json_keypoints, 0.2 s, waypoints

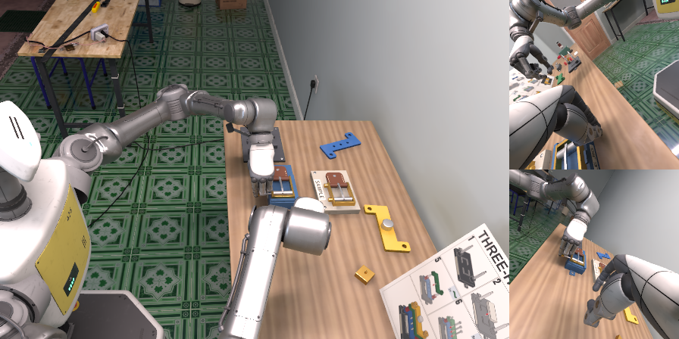R 650 35 138, 5 16 -98, 29 94 17, 8, tips 17 33 123, 18 68 124, 7 47 80, -11 43 71. L 567 243 46, 5 -2 -100, -6 100 -2, 0, tips 17 -43 134, 18 -53 135, 7 -47 76, -11 -44 67. Base. Camera 473 -527 870, 8 72 -69, 100 -4 7
{"right": {"points": [643.7, 15.6, 255.8, 646.2, 22.2, 135.2, 654.3, 48.5, 140.0], "thumb": [16.8, 33.3, 122.7], "index": [18.3, 67.7, 123.6], "middle": [7.0, 47.1, 80.1], "ring": [-10.6, 43.3, 71.0]}, "left": {"points": [560.8, 244.8, 166.1, 566.3, 252.5, 46.1, 567.5, 232.6, 46.5], "thumb": [17.3, -43.2, 134.1], "index": [18.4, -53.3, 135.0], "middle": [7.0, -46.7, 75.6], "ring": [-10.7, -43.7, 67.3]}, "base": [0.0, 0.0, 0.000]}

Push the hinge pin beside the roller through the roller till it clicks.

{"right": {"points": [645.9, 15.6, 254.1, 648.1, 22.0, 133.5, 656.3, 48.6, 138.4], "thumb": [16.8, 33.9, 122.7], "index": [18.4, 67.2, 123.3], "middle": [7.0, 47.2, 80.3], "ring": [-10.6, 43.9, 70.3]}, "left": {"points": [575.4, 245.7, 166.8, 581.9, 253.5, 46.8, 583.1, 233.5, 47.2], "thumb": [20.9, -73.8, 120.1], "index": [24.4, -24.5, 119.6], "middle": [7.1, -46.7, 72.7], "ring": [-10.7, -43.7, 65.2]}}
